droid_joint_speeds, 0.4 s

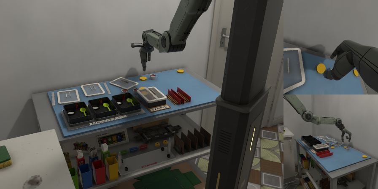R joints 33 32 54 -10 -50 17, 665 -396 927, 0 0 -100, 69 -72 0, 37, tips 19 18 149, 19 94 150, 8 53 90, -13 48 79. Torso joints 831. Base. Camera -414 986 1599, 55 -70 -45, -78 -62 1

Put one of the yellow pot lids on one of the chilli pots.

[0.00, -0.01, 0.05, 0.01, -0.04, -0.01, 0.68, 0.000, 0.000, 0.000, 0.000, 0.000, 0.000, 0.000, 0.000, 0.000, 0.000, 0.000, 0.000, -0.070, 0.000, 0.000, 0.000]
